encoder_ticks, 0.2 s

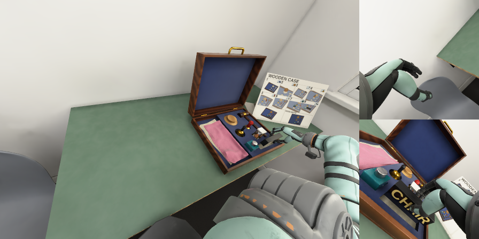R joints -34 35 80 86 124 -86 -27, 108 -715 85, 29 -7 -95, 92 -26 30, 19, tips 13 23 104, 18 54 105, 4 55 105. L joints 40 63 16 130 106 -112 61, 482 282 262, 25 -9 -97, -91 33 -26, 49, tips 12 -8 105, 18 -70 105, 3 -70 105. Torso joints 153. Base. Head -41 35. Camera 187 -59 505, 46 -53 -71, -63 -76 16
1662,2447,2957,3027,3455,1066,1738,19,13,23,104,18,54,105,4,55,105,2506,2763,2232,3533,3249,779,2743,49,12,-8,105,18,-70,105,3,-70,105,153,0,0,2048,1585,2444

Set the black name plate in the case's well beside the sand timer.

1669,2440,2953,3020,3446,1071,1729,4,17,48,95,17,38,99,3,46,101,2505,2763,2232,3533,3248,779,2743,48,13,-8,105,18,-70,105,3,-70,105,153,0,0,2048,1586,2444
